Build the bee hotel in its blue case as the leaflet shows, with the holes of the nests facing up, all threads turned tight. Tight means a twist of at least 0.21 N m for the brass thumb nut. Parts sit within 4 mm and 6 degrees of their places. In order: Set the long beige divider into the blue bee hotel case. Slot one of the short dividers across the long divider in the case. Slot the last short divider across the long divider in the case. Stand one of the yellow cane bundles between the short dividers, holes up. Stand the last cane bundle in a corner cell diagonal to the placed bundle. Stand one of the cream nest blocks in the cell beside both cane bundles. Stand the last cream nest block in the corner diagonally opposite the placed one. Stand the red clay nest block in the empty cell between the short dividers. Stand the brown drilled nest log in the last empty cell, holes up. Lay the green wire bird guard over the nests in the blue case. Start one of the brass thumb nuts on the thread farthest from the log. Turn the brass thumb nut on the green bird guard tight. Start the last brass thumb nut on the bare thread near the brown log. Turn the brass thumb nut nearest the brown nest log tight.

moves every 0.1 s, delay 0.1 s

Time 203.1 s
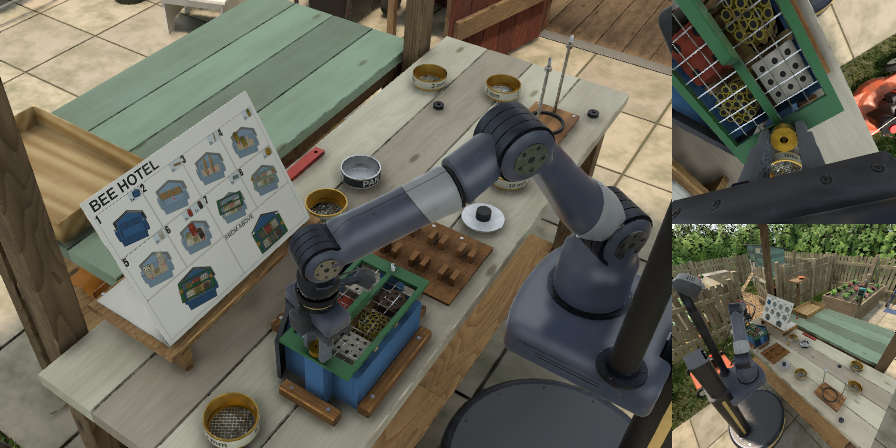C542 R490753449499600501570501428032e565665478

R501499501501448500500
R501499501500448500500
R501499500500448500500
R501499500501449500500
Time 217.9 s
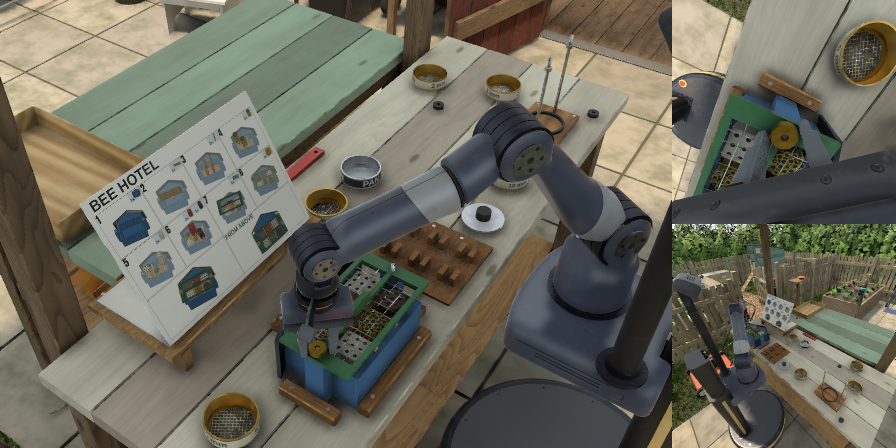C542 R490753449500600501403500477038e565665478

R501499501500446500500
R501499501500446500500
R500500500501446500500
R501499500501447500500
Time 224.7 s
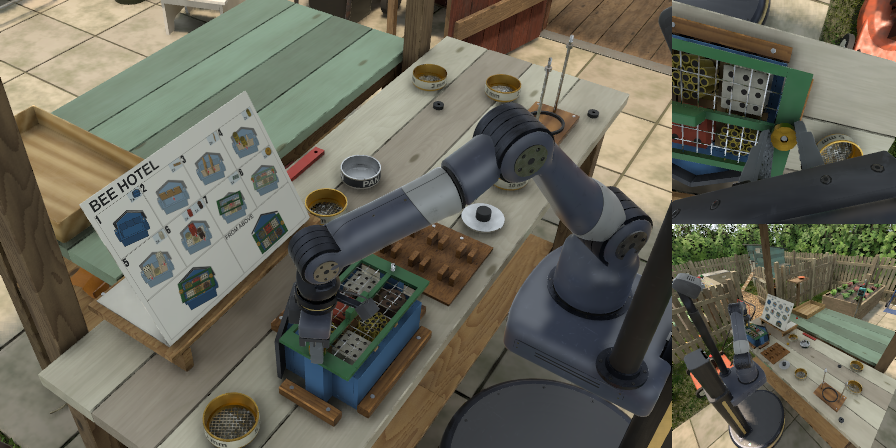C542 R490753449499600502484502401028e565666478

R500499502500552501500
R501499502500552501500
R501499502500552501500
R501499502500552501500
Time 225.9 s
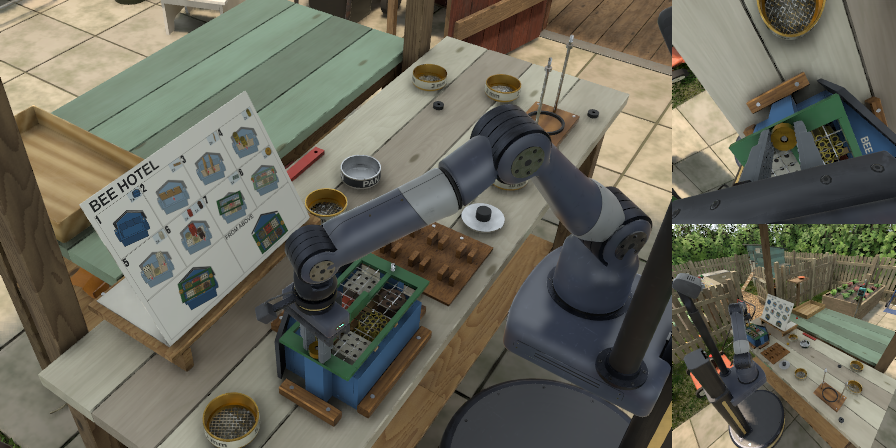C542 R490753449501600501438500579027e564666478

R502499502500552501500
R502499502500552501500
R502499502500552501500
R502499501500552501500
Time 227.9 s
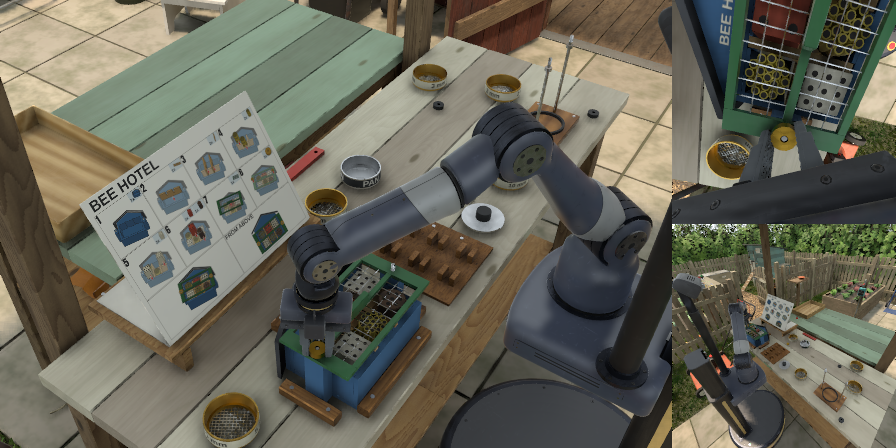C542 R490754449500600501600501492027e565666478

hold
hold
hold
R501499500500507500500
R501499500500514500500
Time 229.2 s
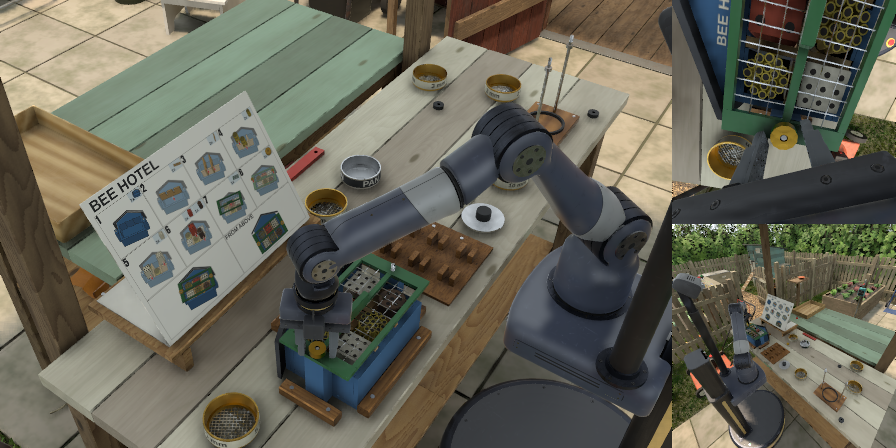C542 R490753449500600501599500489041e564666478

R501488501
R502478503500499501500
R504476512500497501500
R506480522500494500509
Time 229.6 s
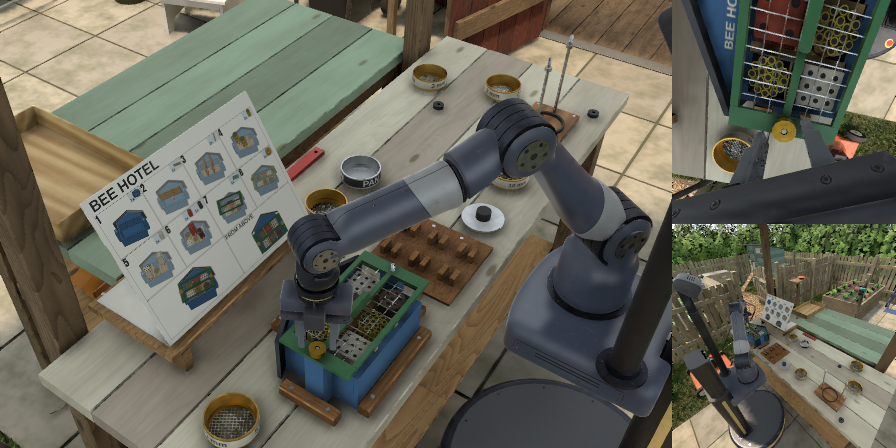C542 R490747450499600501599501490041e566664479

R510487534500488500500
R512492543500484500500
R513495546500482500500
R513499544500482500500
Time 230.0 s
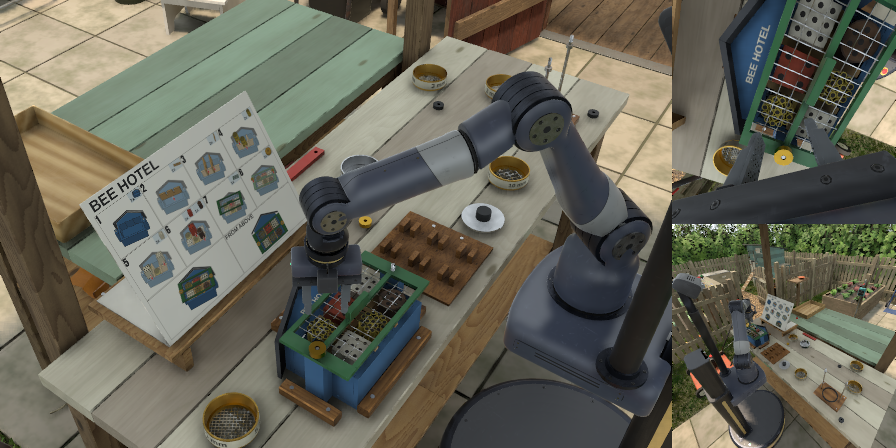C542 R494742466499600500600501509050e572657487

R512502541500482500500
R511504539501482499500
R510505538501481500500
R510506538500481500500
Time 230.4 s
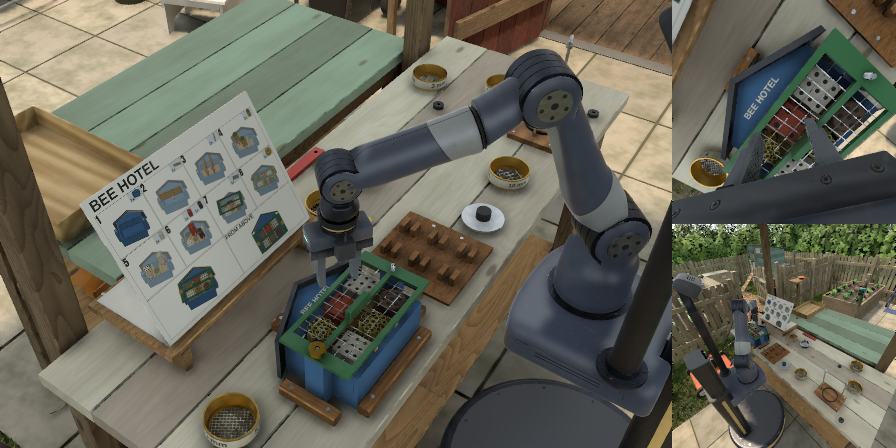C542 R499744484500600500593500537050e577653495

R509506537500482500500
R508507537500482500500
R507507536500482500500
R507506536501482500500
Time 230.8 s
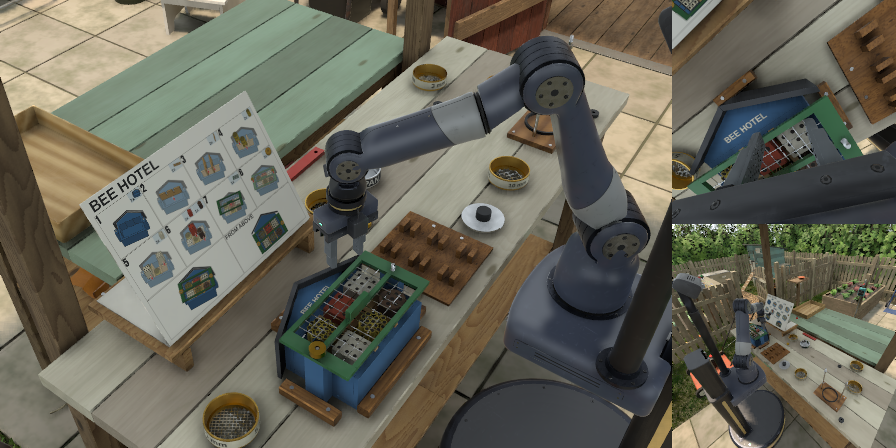C542 R503747500499600500579501561050e579651501

R507506537501481500500
R508507536500481500500
R508508536500482500500
R509508536501482500500
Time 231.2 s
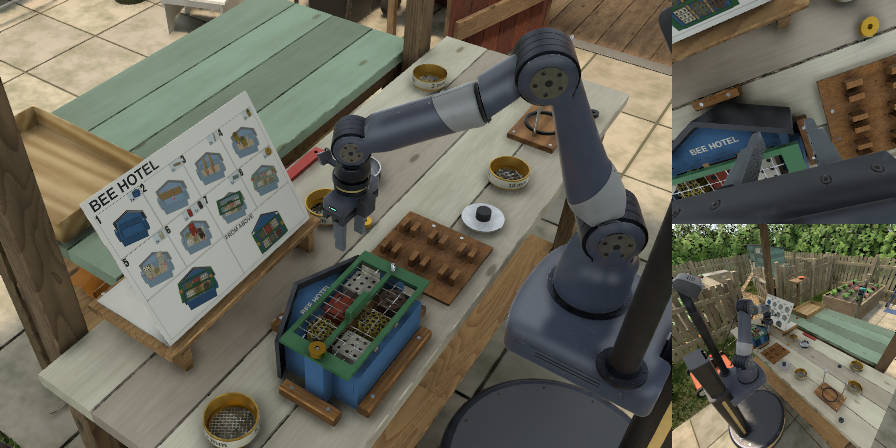C542 R505750516499600500559501581050e580650507

R509508536501481500500
R509509537500481500500
R509510537500482500500
R509511537501482500500
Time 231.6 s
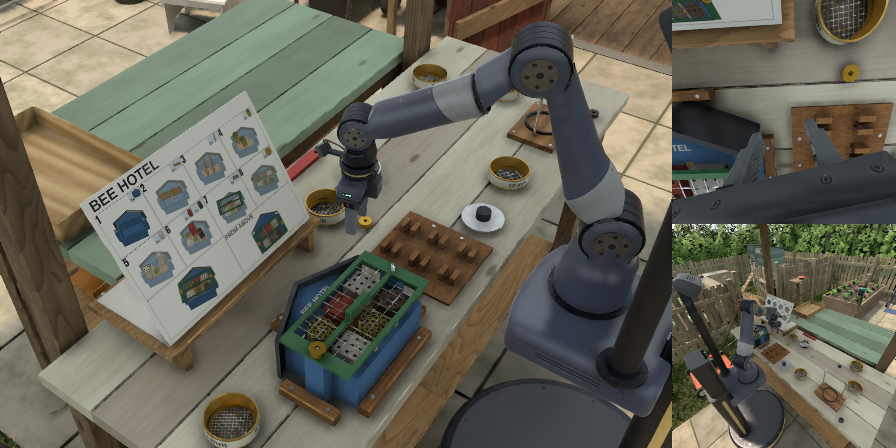C542 R509754532500600500534501594050e580651513

R509513538501482500500
R509515540500482500500
R508518539500482500500
R508521537501483500500
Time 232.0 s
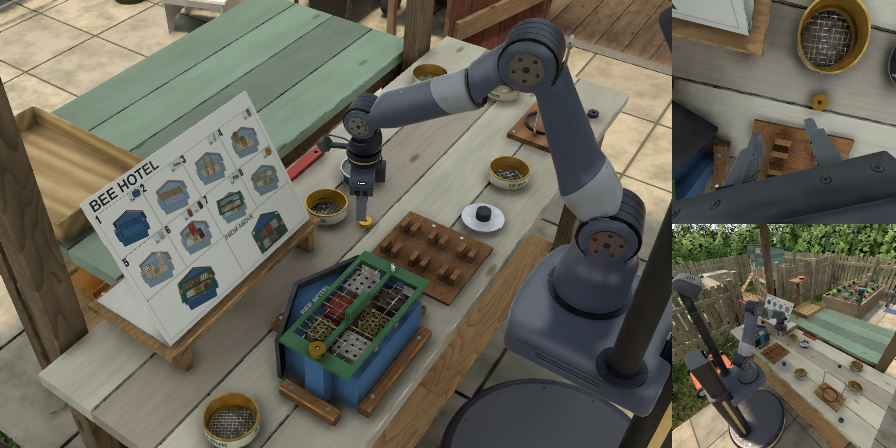C542 R513761549500600500507500600050e578653521

R507522530501486500500
R505522523501489500500
R503520514501493500500
R502516507500497500500
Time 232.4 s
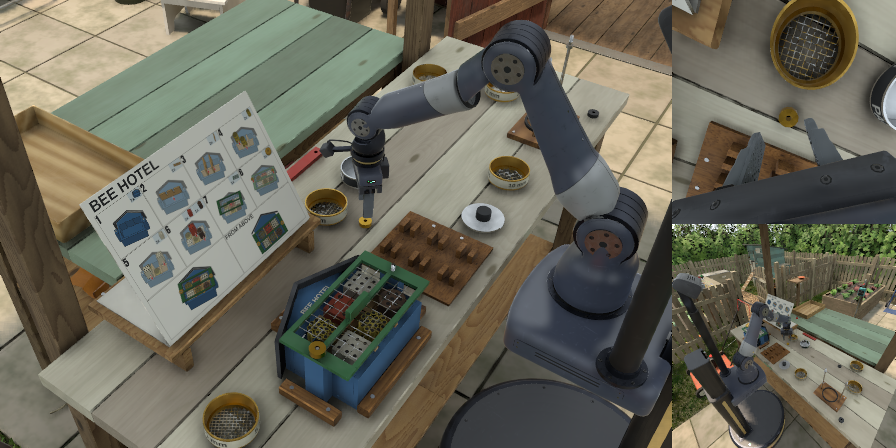C542 R515771561500600500487500599050e574658529

R502509503
hold
hold
hold
hold
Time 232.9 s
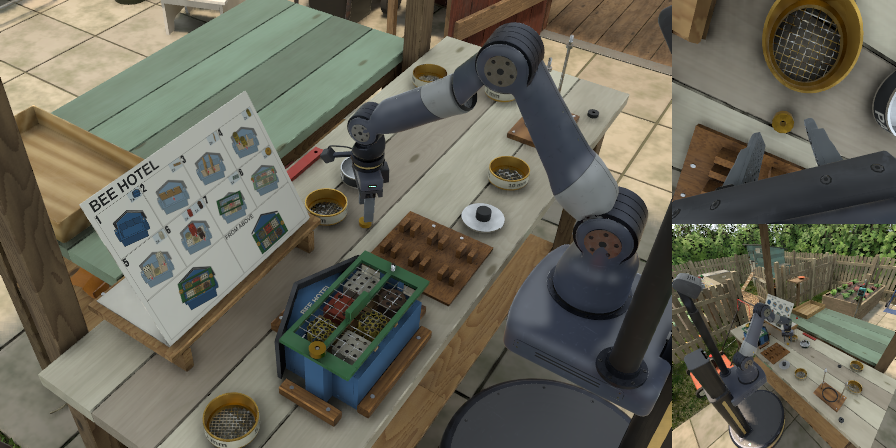C542 R516774562500600500486500599050e572661531

hold
R501499499
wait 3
R500502500500499500500
R500505500500497500500
R500510500500495500500
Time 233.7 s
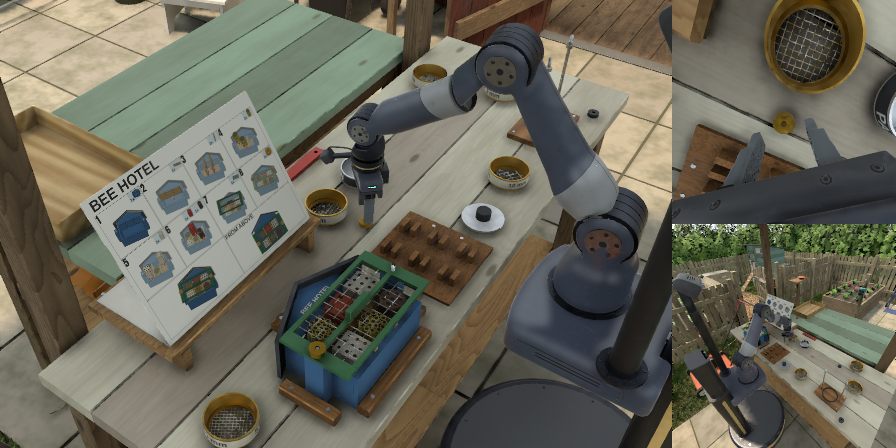C542 R515775562501600500485500599050e572661531

R500514500500495500500
R500516500500496500500
R500514500
R501510500
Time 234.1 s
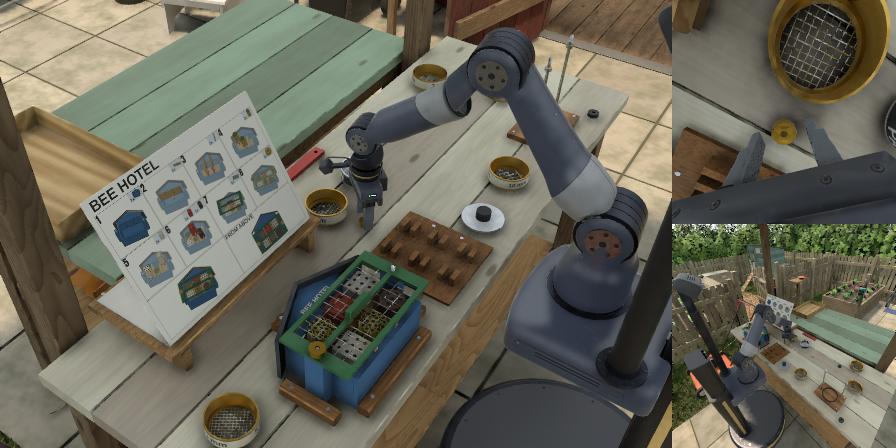C542 R515781562501600500478500598050e569664532

R501506500
R501503500
hold
hold
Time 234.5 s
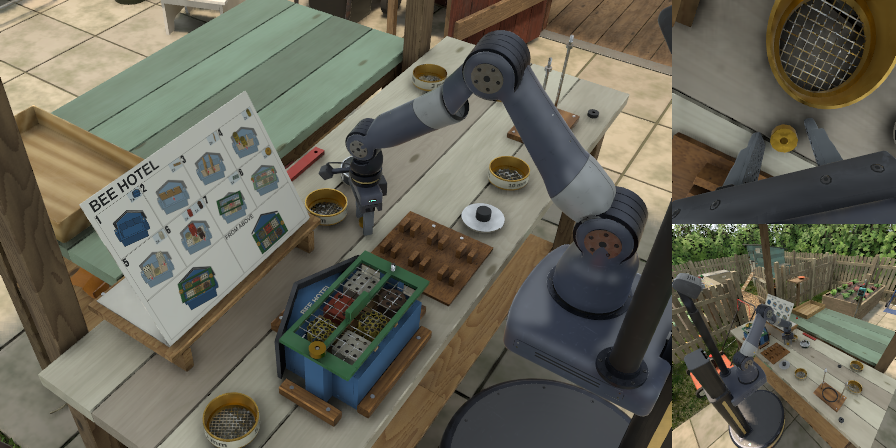C542 R515784562501600500478500598050e568665533

R501499500500500500473
hold
hold
hold
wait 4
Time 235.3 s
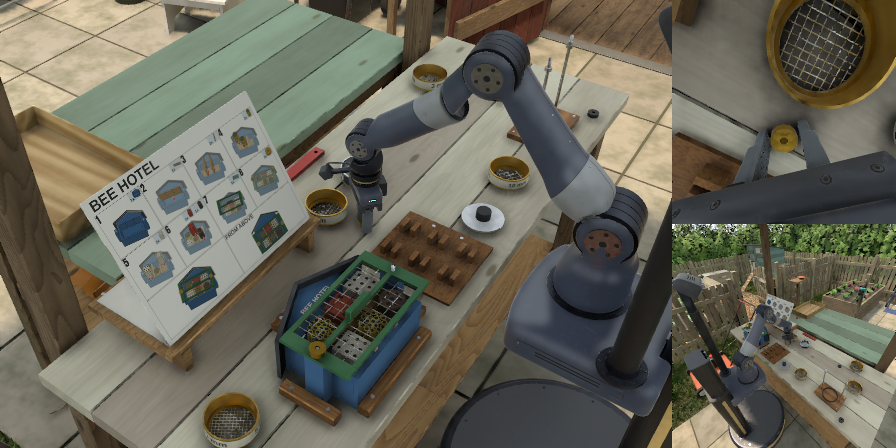C542 R515784562501600500478500598031e567665533

hold
hold
R502490496
R503481490500498500500
R504476479500493500500
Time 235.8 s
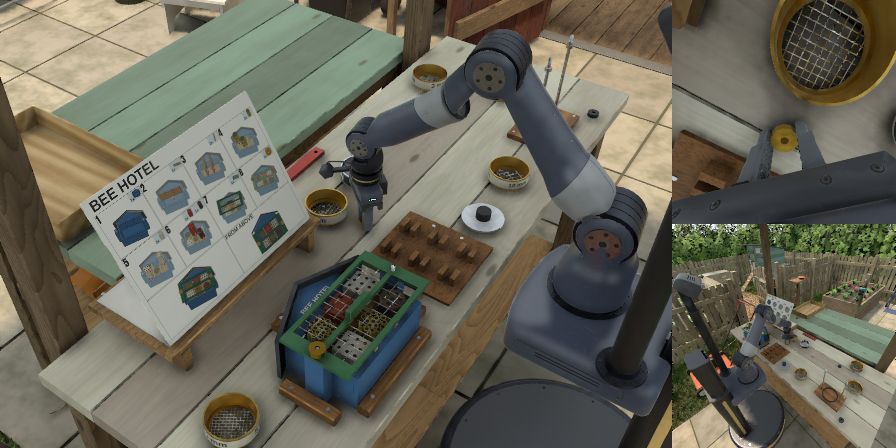C542 R515782561501600500478500597029e568664532

R507476468500489499500
R507475462500485500500
R507476460500483500500
R508477461500483500500
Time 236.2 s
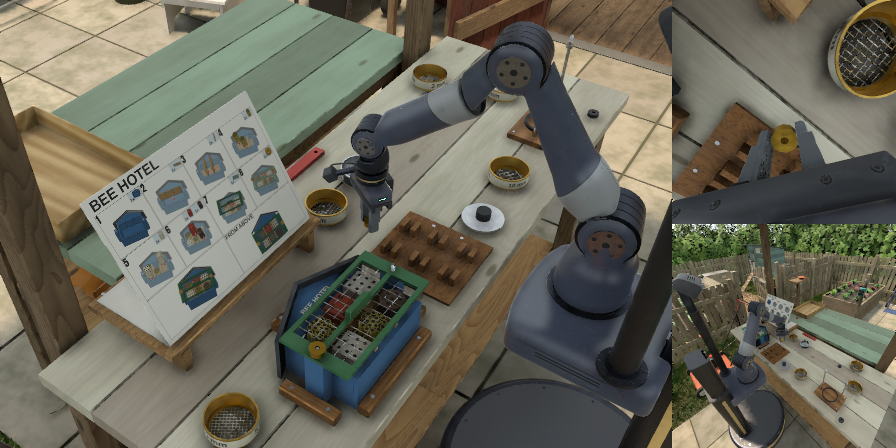C542 R517771547501600501460499592029e575656524

R509477463499483500500
R511478466499483500500
R512478466500483500500
R510475467500482500500
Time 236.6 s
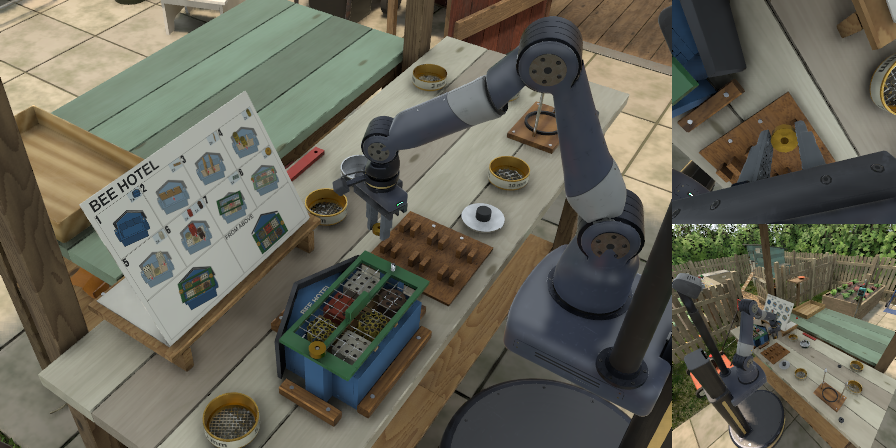C542 R521761531500600501437500578029e583649514

R507472469500482500500
R504471471499483499500
R502470470499483500500
R502473467500484500500
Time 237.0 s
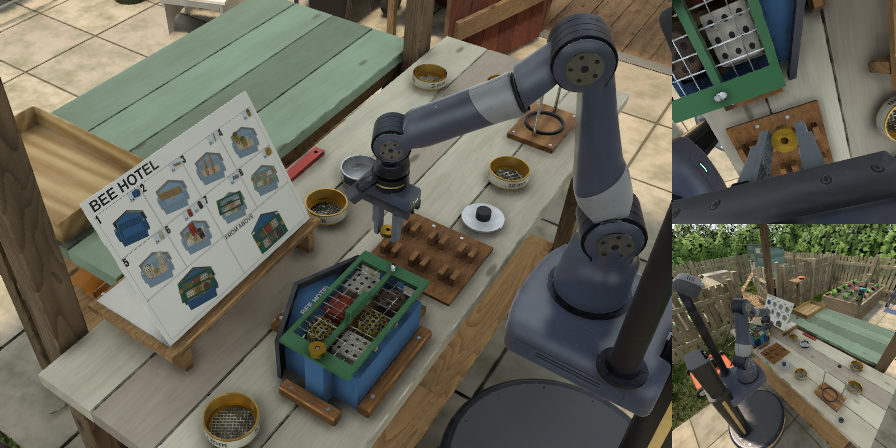C542 R523749517501600501419500558029e593645507

R503480464500485500500
R504492466499488500500
R505503472499491500500
R504510481500494500500
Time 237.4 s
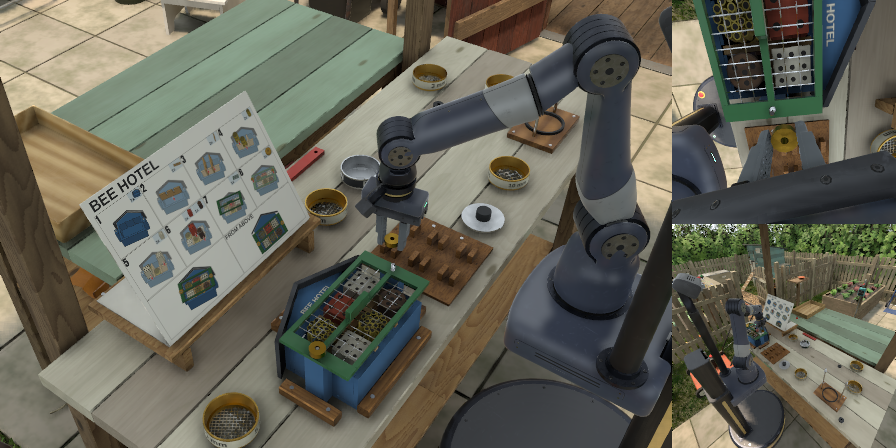C542 R524743502500600501408500540029e599643503

R503512490
R502509497
R501505500
hold
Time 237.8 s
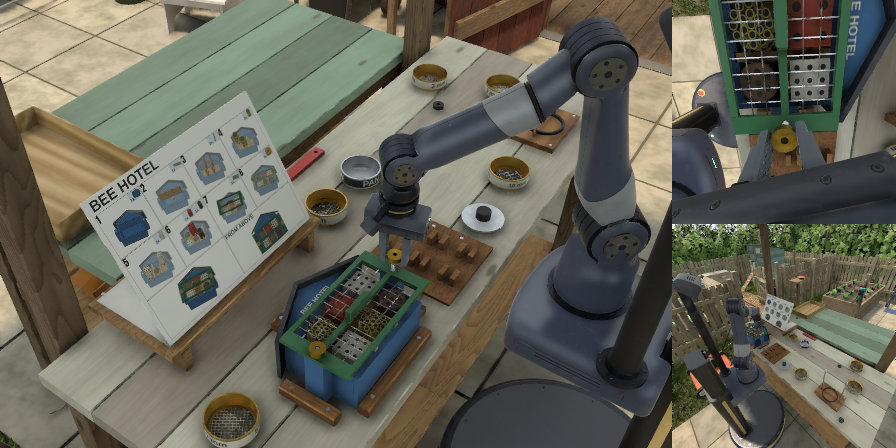C542 R525747497500600501407500537029e597643501

R501501501
hold
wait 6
R500500501
R499502501499501500500
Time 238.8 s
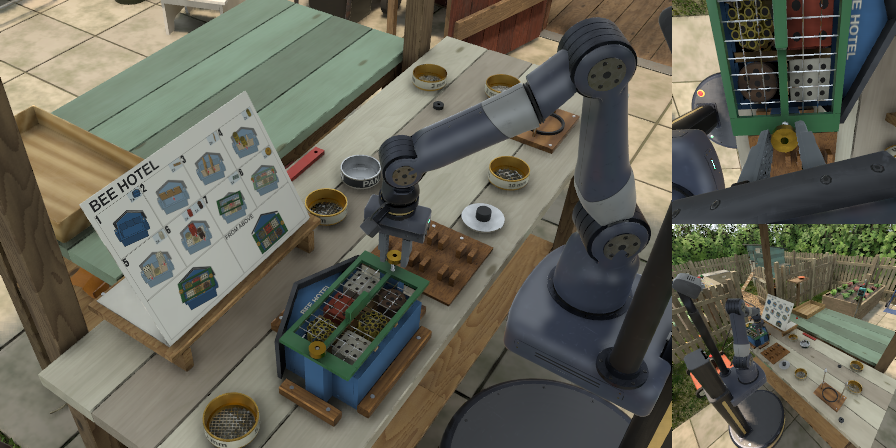C542 R525748498500600501407500537029e597643501

R499503501499502500500
R500504501
R500505500
R501505500
